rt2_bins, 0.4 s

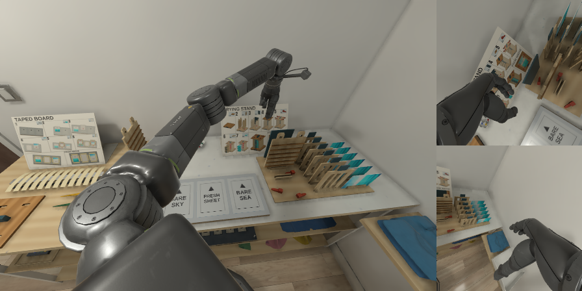R 463 -226 629, 0 0 -100, 100 0 0, 96, tips 15 -12 123, 21 106 124, 4 106 125, -13 107 122, -28 104 102. L 626 319 328, -35 -14 -93, -85 -36 38, 28, tips 14 -25 125, 24 -68 125, 7 -68 126, -10 -40 66, -21 -39 59. Base. Head 46 42. Camera 55 60 670, 52 53 -67, 72 -70 0

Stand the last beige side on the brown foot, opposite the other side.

0 128 125 128 129 128 128 0 128 128 128 128 128 128 128 128 128 128 128 128 128 128 128 128 126 129 129 128 128 180 128 128 128 128 128 128 128 128 128 128 128 128 128 128 128 156 78 103 128 128
